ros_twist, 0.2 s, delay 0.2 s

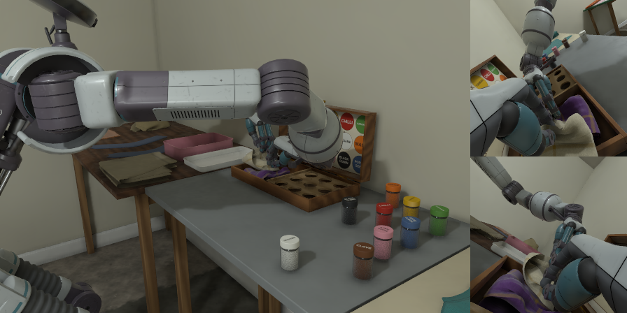R 797 -93 57, 7 66 -75, 8 74 66, 0, tips 22 57 150, 31 68 153, 6 68 153. L 807 -11 99, 1 -18 -98, 3 98 -18, 0, tips 22 -53 151, 28 -71 154, 6 -66 152. Base. Camera -131 -1148 497, 56 78 -28, 81 -59 -4

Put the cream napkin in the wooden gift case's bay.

right_twist: {linear: {x: -0.003, y: -0.042, z: -0.019}, angular: {x: 0.00, y: 0.00, z: 0.00}}
right_gripper: {position: 0.000}
right_thumb: {thumb_x: 0.000, thumb_y: 0.000, thumb_z: 0.000}
right_index: {index_x: 0.000, index_y: 0.000, index_z: 0.000}
right_middle: {middle_x: 0.000, middle_y: 0.000, middle_z: 0.000}
left_twist: {linear: {x: -0.003, y: -0.042, z: -0.018}, angular: {x: 0.00, y: 0.00, z: 0.00}}
left_gripper: {position: 0.000}
left_thumb: {thumb_x: 0.000, thumb_y: 0.000, thumb_z: 0.000}
left_index: {index_x: 0.000, index_y: 0.000, index_z: 0.000}
left_middle: {middle_x: 0.000, middle_y: 0.000, middle_z: 0.000}
cmd_vel: {linear: {x: 0.000, y: 0.000}, angular: {z: 0.00}}
